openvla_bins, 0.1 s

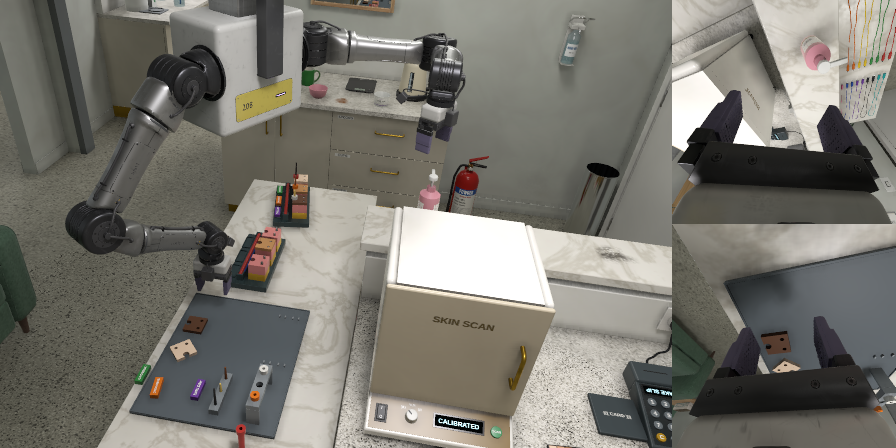R -355 181 1550, -7 82 56, 99 14 -8, 68. L 251 -214 1376, -7 83 56, 62 -40 68, 94. Base. Camera 1134, 7 -83 -56

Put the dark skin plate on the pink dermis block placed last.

120 139 119 128 128 128 183 128 128 128 128 128 128 255 128 128 128
